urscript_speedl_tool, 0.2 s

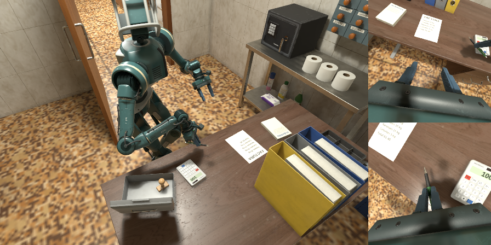R 52 958 785, 42 90 -9, -22 0 -97, 9. L 126 870 1081, 40 74 -55, -81 0 -59, 60. Camera 1778, -2 71 70, 100 3 0

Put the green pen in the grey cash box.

speedl(in_tool([-0.058, 0.208, -0.092, -0.22, -0.01, 0.47]), a=5) # right
rq_move(255) # right
speedl(in_tool([0.000, 0.000, 0.000, 0.00, 0.00, 0.00]), a=5) # left
rq_move(115) # left
